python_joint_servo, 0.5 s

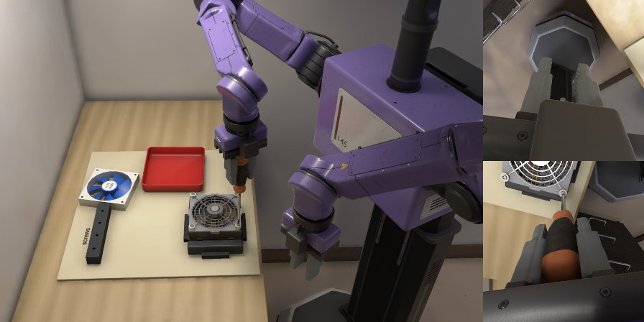R joints 129 36 72 118 -30 -98 15, 381 -78 231, 0 -1 -100, -100 0 0, 30. L joints 162 29 30 130 -24 -65 84, 370 158 183, 0 0 -100, 24 -97 0, 27. Torso joints 758. Camera 783 638 948, -38 -67 -64, -88 48 2
right.servo_j([2.251, 0.623, 1.254, 2.065, -0.516, -1.716, 0.266])
right.gripper.move(0.030)
left.servo_j([2.819, 0.499, 0.531, 2.268, -0.427, -1.134, 1.460])
left.gripper.move(0.027)
torso.move(0.758)

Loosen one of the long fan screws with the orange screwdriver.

right.servo_j([2.301, 0.603, 1.182, 2.069, -0.520, -1.645, 0.516])
right.gripper.move(0.020)
left.servo_j([2.815, 0.497, 0.530, 2.268, -0.431, -1.129, 1.460])
torso.move(0.759)
